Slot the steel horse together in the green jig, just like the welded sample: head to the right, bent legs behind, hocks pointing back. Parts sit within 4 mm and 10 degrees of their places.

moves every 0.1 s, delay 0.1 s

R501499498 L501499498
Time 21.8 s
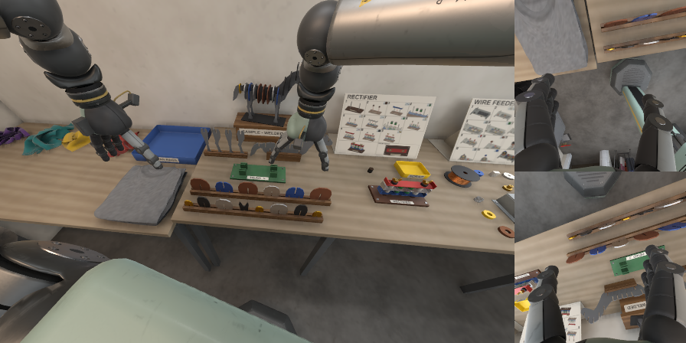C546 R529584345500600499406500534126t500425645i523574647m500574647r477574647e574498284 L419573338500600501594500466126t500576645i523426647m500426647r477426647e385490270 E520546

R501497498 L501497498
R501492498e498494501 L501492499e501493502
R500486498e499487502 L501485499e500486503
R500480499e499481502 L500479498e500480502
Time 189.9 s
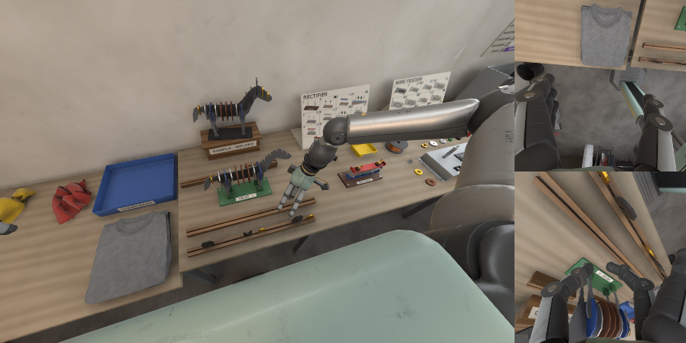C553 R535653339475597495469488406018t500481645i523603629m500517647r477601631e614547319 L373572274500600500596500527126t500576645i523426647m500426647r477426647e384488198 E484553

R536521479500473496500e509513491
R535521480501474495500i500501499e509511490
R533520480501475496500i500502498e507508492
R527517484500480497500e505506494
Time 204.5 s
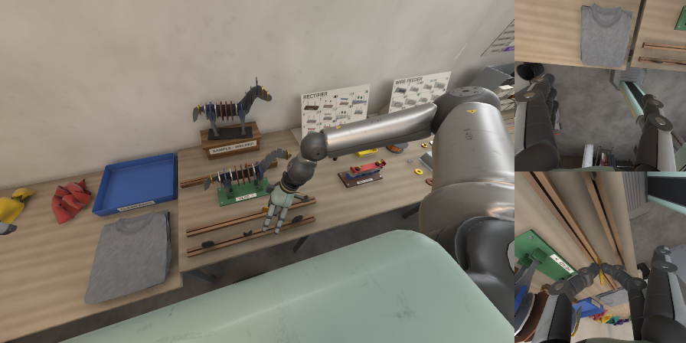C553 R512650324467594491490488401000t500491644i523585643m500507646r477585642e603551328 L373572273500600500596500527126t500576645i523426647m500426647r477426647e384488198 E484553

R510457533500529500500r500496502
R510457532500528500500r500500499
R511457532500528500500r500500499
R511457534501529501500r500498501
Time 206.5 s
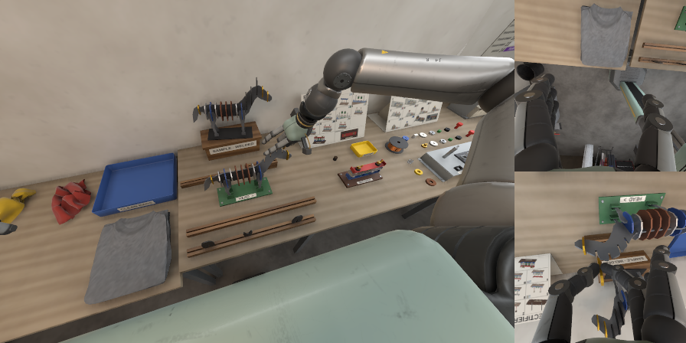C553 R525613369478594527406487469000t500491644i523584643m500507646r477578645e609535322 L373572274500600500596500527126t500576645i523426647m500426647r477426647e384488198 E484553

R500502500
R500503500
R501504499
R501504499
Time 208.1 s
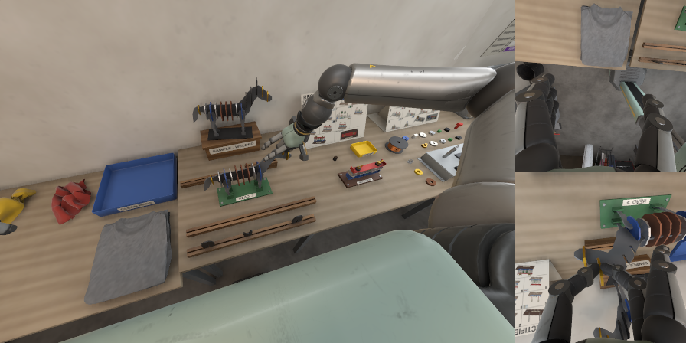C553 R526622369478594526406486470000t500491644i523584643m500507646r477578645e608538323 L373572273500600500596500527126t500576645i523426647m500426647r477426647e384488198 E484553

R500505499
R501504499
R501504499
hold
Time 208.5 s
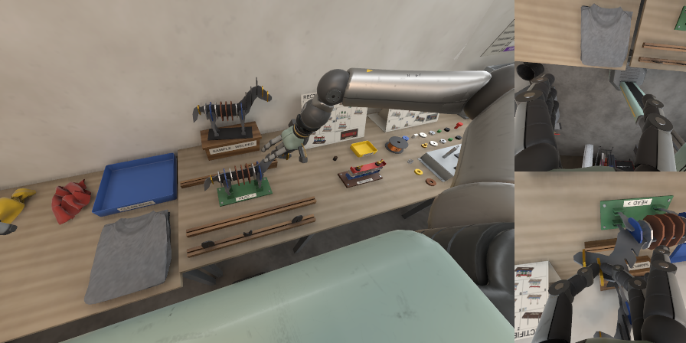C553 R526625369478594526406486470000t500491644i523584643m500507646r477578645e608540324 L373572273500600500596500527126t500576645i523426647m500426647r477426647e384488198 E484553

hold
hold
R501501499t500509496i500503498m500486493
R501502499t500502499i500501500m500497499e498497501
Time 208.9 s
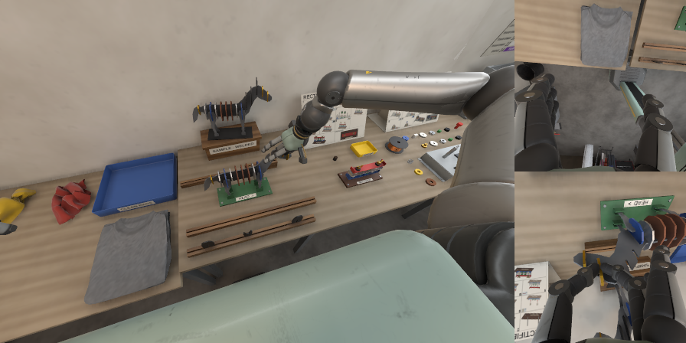C553 R526625369478594526406486470000t500491644i523584643m500507646r477578645e608540324 L373572273500600500596500527126t500576645i523426647m500426647r477426647e384488198 E484553

Rt500499500m500501500
hold
Rt500499500
R500499499t500499500i500499501m500500499
R500498499t500496500i500503498m500504500r500505498
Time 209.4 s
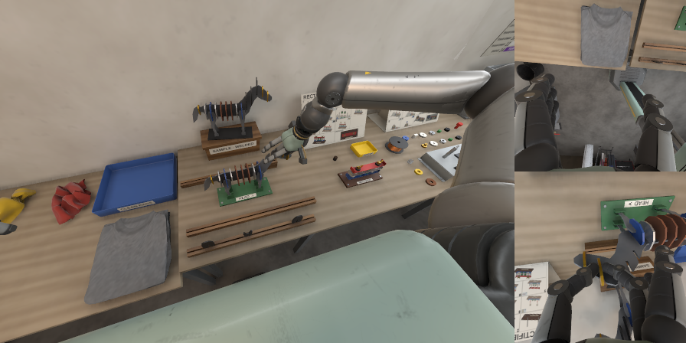C553 R526626369478594526406486470002t500489644i523585643m500509646r477578645e608539324 L373572273500600500596500527126t500576645i523426647m500426647r477426647e384488198 E484553

R500497499t500491500i500509494m500508500r500512494
R501495499t500492500i500507495r500517491
R501494498t500495500i500512491r500515490
R504492491500495500500i500507495r500511492
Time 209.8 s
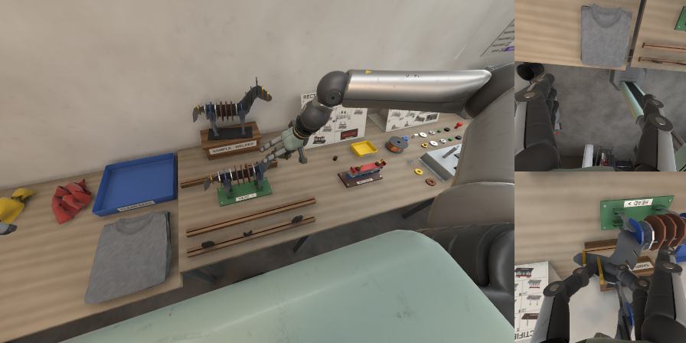C553 R526624369478594526406486470016t500482645i523591639m500516646r477592638e608538323 L373572273500600500596500527126t500576645i523426647m500426647r477426647e384488198 E484553

R507493484500489500500i500509493r500504497
R511504476499481500500i500507494
R513517470499474499500r500504497
R514524468500470499500r500504496
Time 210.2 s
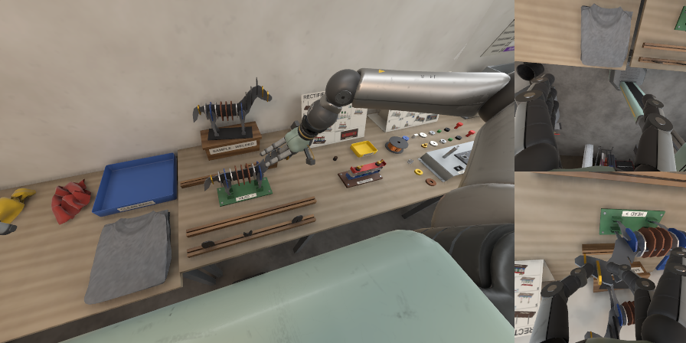C553 R529625361473594520414486451018t500481645i523601631m500517646r477598633e616541318 L373572273500600500596500527126t500576645i523426647m500426647r477426647e385488198 E484553

R514525469500469499500r500504496
R513525470499470499500
R513526469499470499500e508507491
R512526469500470500500
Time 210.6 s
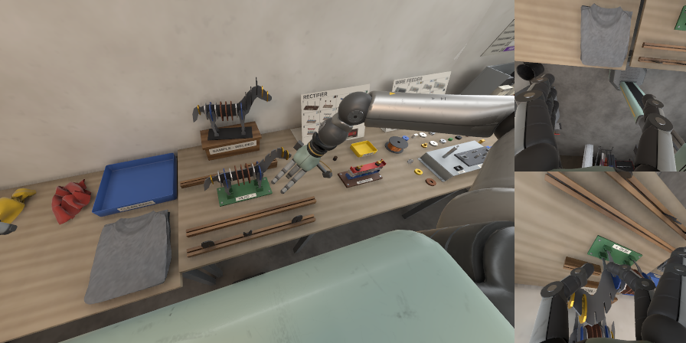C553 R534636348468595506444487418018t500481645i523601631m500517646r477599633e621546312 L372571274500600500596500527126t500576645i523426647m500426647r477426647e384488198 E484553

R512525469500470500500
R513526468500469499500
R512526470501469499500
R512526470500470499500
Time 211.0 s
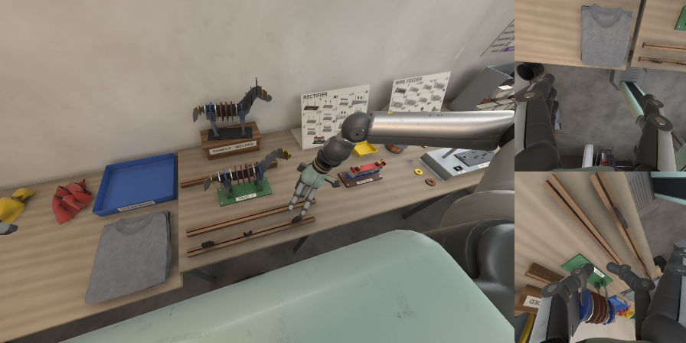C553 R539646336469595494481487403018t500481645i523601631m500517646r477599633e623549310 L373572274500600500596500527126t500576645i523426647m500426647r477426647e384488198 E484553

R511525471500471499500e495505506
R509522476500476499500e493502507
R508518481501482499500
R505509489501491500500
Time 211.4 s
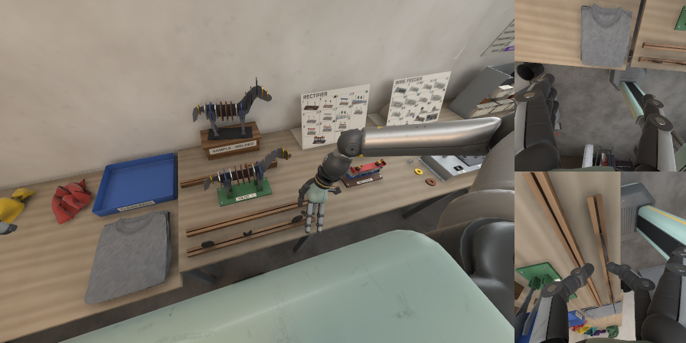C553 R544658323475595481525488404018t500481645i523601631m500517646r477599633e621551312 L372571274500600500596500527126t500576645i523426647m500426647r477426647e384488198 E484553

R502503495500497500500
hold
hold
hold
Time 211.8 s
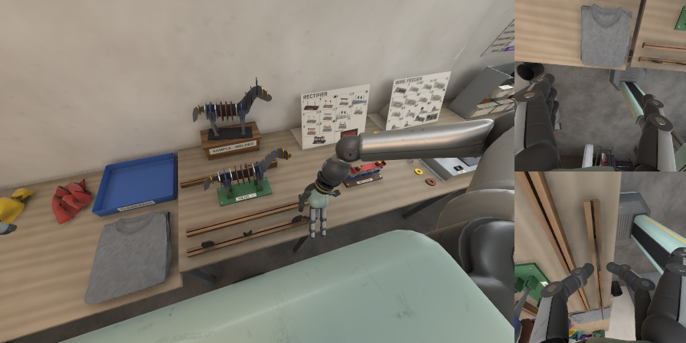C553 R545659322477595480530488405018t500481645i523601631m500517646r477599633e621551312 L372571274500600500596500527126t500576645i523426647m500426647r477426647e384488198 E484553

hold
R501506499t500503500m500497500
R501513499499500500500t500504500m500496500e498512501
R501514499t500504500m500496500e497513502
R501511499t500504500m500496500e497506503
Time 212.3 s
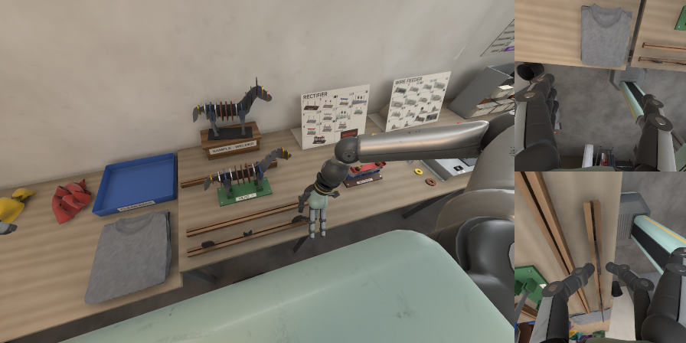C553 R545664322477595479530487405013t500484645i523601631m500515646r477599633e620556313 L372572274500600500596500527126t500576645i523426647m500426647r477426647e384488198 E484553

R500505500t500504500m500496500
R500501499t500504500m500496500
Rt500504500m500496500
Rt500504500m500496500
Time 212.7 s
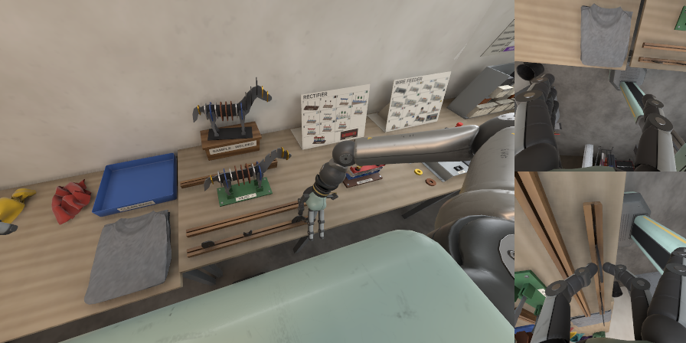C553 R545665322477595479530487405006t500487645i523601631m500511646r477599633e619555313 L373572274500600500596500527126t500576645i523426647m500426647r477426647e384488198 E484553

Rt500504500m500496500
Rt500501500m500497499
Rt500506497i500499500m500488494r500502498
Rt500511494i500496503m500481490r500498501
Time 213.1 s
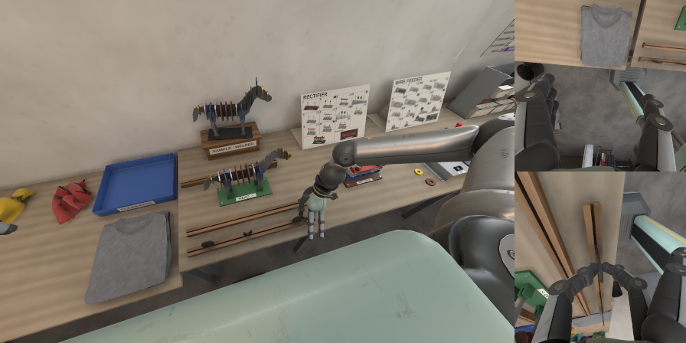C553 R545666322477595479530487405001t500490645i523601631m500509647r477599633e620555313 L372572274500600500596500527126t500576645i523426647m500426647r477426647e384488198 E484553

Rt500514493i500494505m500479489r500495504
Ri500495504m500479489r500495504
Ri500496503r500497502
R500497499r500498502
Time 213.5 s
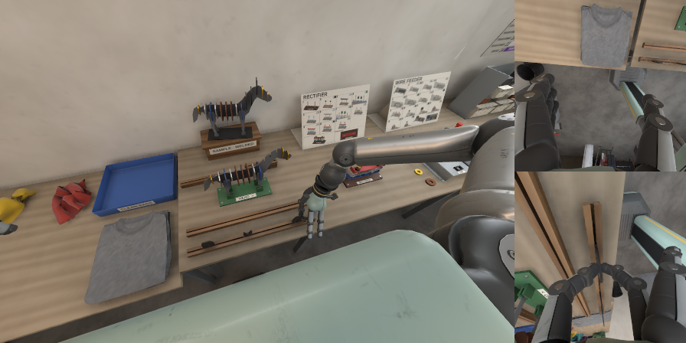C553 R545666321477595479530487405000t500491644i523593637m500507646r477592638e620555313 L372572274500600500596500527126t500576645i523426647m500426647r477426647e384488198 E484553

R500494499i500497502r500498501
R501490499
R500485500500501500500
R495476505500508500500i500499501r500502499
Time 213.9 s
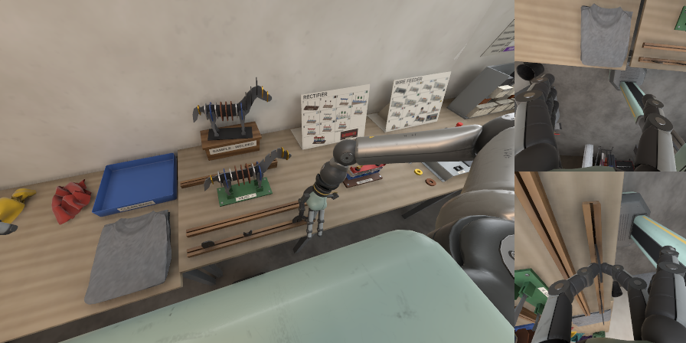C553 R545663321477595479530487405000t500491644i523589640m500507646r477586642e621554312 L373572274500600500596500527126t500576645i523426647m500426647r477426647e384488198 E484553

R490468510500515500500
R485462516500521501500
R481460520500526501500
R479461522500528501500
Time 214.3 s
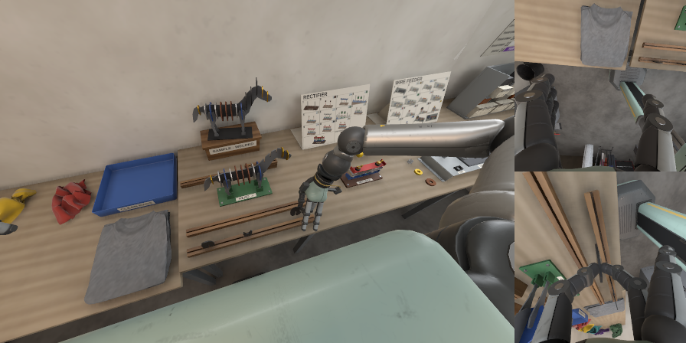C553 R541651326473595485510487401000t500491644i523588641m500507646r477588641e623551310 L372572274500600500596500527126t500576645i523426647m500426647r477426647e384488198 E484553

R478461524500528501500e495486506 Le500500501
R479461523500528501500
R478460524500529501500
R478461523500529501500
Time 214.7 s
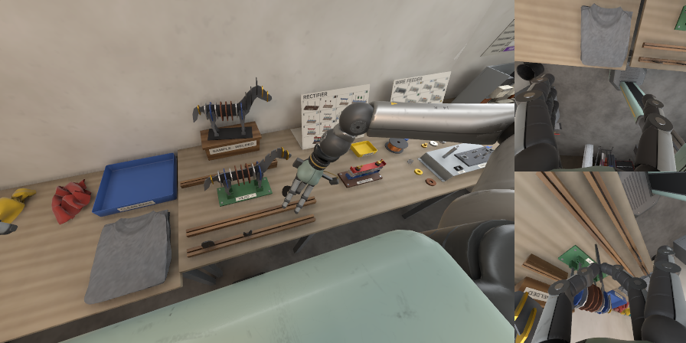C553 R532634337468595498469487406000t500491644i523587641m500507646r477588640e621546312 L372572274500600500596500527126t500576645i523426647m500426647r477426647e384488198 E484553

R477461523500529501500
R477461524500528501500
R478462524500528501500e474477519
R476462525501529501500
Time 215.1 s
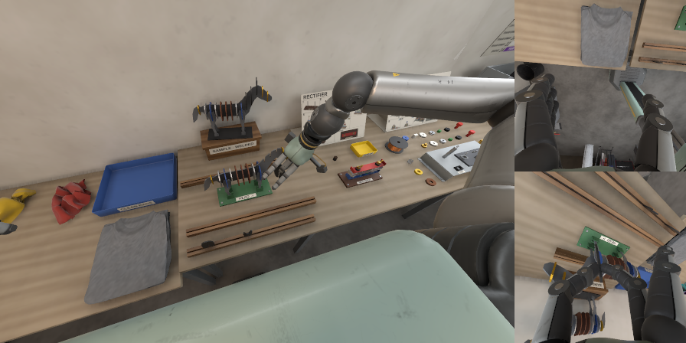C553 R521615349470594513429486431000t500491644i523587641m500507646r477589640e611537321 L373572274500600500596500527126t500576645i523426647m500426647r477426647e384488198 E484553

R475467526501528501500
R476483526501525500500
R478498524501522500500
R487511514500513500500
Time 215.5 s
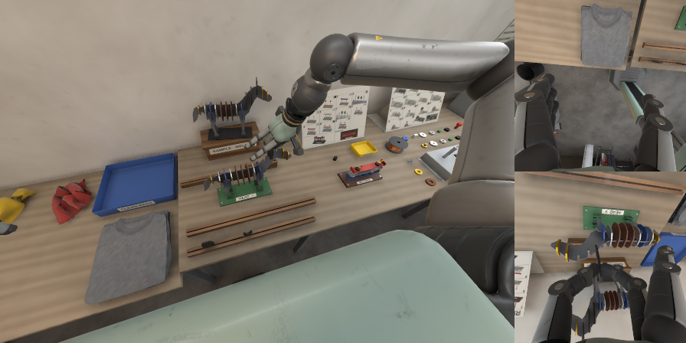C553 R510605361477594524408487463000t500491644i523587641m500507646r477589640e597530330 L373572274500600500596500527126t500576645i523426647m500426647r477426647e385488198 E484553

R496515505
R502510500
hold
R502499498
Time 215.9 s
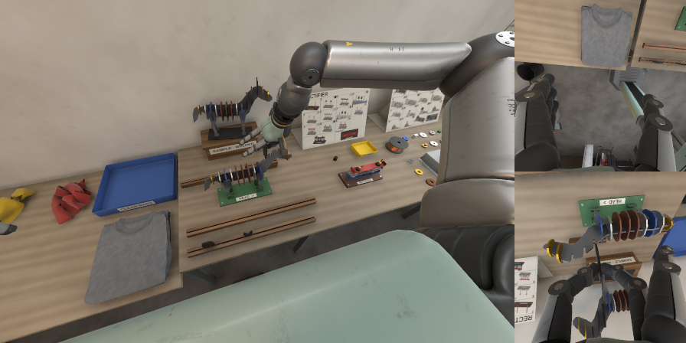C553 R508610363479594526405487471000t500491644i523587641m500507646r477589640e595532331 L373572273500600500596500527126t500576645i523426647m500426647r477426647e385488198 E484553

hold
hold
R500500500
R500501500
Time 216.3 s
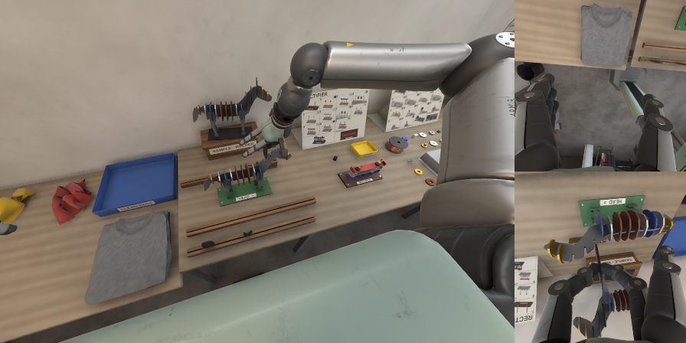C553 R508610364479594526405487470000t500491644i523587641m500507646r477589640e594532331 L373572273500600500596500527126t500576645i523426647m500426647r477426647e385488198 E484553

R501502499
R501502499500499500500
R500502499
R500504499
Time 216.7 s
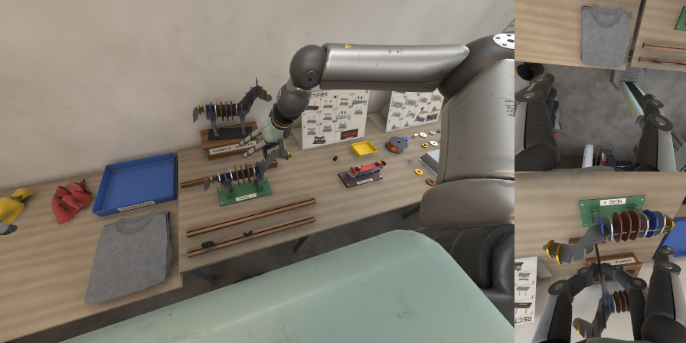C553 R508611364479594525406487470000t500491644i523587641m500507646r477589640e594533331 L373572273500600500596500527126t500576645i523426647m500426647r477426647e384488198 E484553

R501505499e497500501
R501505499e497500501
R501504499501500500500e498501501
R501505498
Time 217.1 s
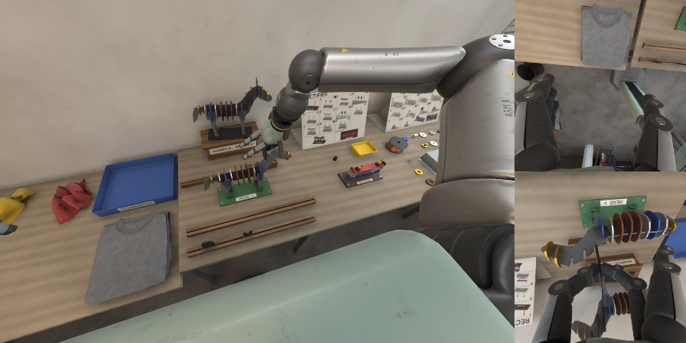C553 R508614364479594526406487470000t500491644i523587641m500507646r477589640e594533332 L373572273500600500596500527126t500576645i523426647m500426647r477426647e385488198 E484553

R501504498
R501504499
R501505500
R501505499
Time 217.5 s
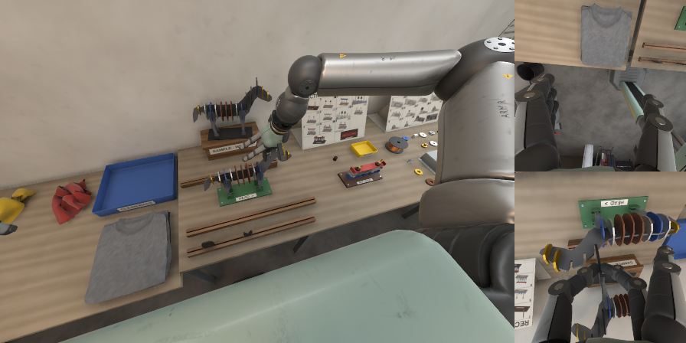C553 R508616364479594526406487469000t500491644i523587641m500507646r477589640e594534332 L373572273500600500596500527126t500576645i523426647m500426647r477426647e385488198 E484553

R501505499
R501505499
R501505499
R501504499
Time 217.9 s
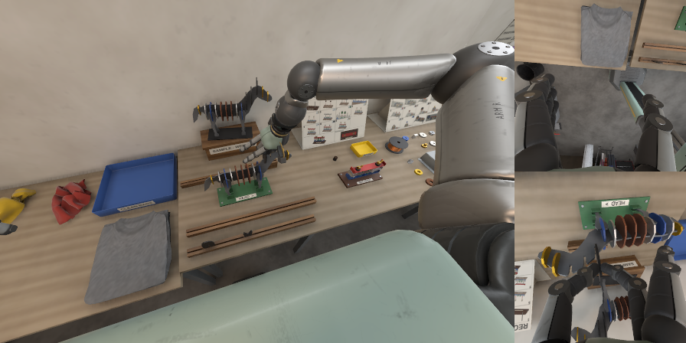C553 R508619364479594526406487470000t500491644i523587641m500507646r477589640e594536332 L373572273500600500596500527126t500576645i523426647m500426647r477426647e385488198 E484553

R501504499
R501505499
R501505498
R501505498
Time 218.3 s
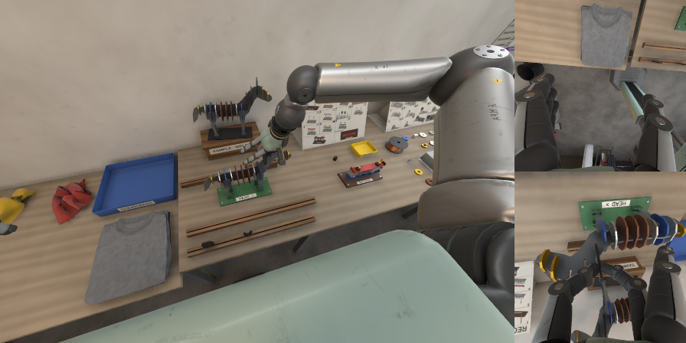C553 R508621364479594526406487470000t500491644i523587641m500507646r477589640e594537332 L373572273500600500596500527126t500576645i523426647m500426647r477426647e385488198 E484553

R501505499
R501505499
R501504499
R501504499
